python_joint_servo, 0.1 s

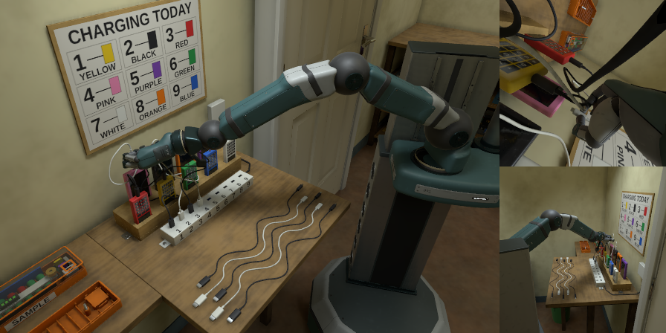R joints 72 55 66 -19 -80, 294 -815 201, -33 -91 -26, 94 -34 1, 1, tips 17 35 107, 18 56 109, 6 44 67. Torso joints 594. Base. Camera 1011 -327 749, -79 -18 -59, -22 98 0
arm.servo_j([1.255, 0.964, 1.147, -0.335, -1.403])
arm.gripper.move(0.001)
arm.move_thumb(0.017, 0.035, 0.107)
arm.move_index(0.018, 0.056, 0.109)
arm.move_middle(0.006, 0.044, 0.067)
torso.move(0.594)
base.move(0.000, 0.000, 0.000)

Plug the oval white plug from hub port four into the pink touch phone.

arm.servo_j([1.253, 0.977, 1.156, -0.358, -1.407])
arm.gripper.move(0.000)
arm.move_thumb(0.019, 0.046, 0.102)
arm.move_index(0.021, 0.047, 0.103)
arm.move_middle(0.006, 0.044, 0.065)
